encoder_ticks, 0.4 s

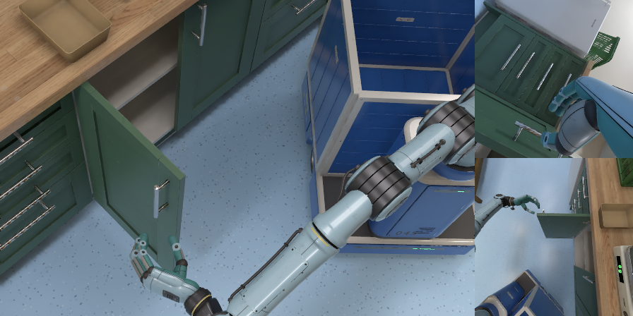R joints 51 62 12 49 93 -82 -143, 580 -805 731, -98 -12 -14, 12 -99 0, 42, tips 17 26 148, 25 86 149, 5 86 149, -15 87 145, -32 88 129. Camera 1119 -796 2189, -46 11 -88, 2 99 11
2624,2757,2180,2604,3102,1111,423,42,17,26,148,25,86,149,5,86,149,-15,87,145,-32,88,129

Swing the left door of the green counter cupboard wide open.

done
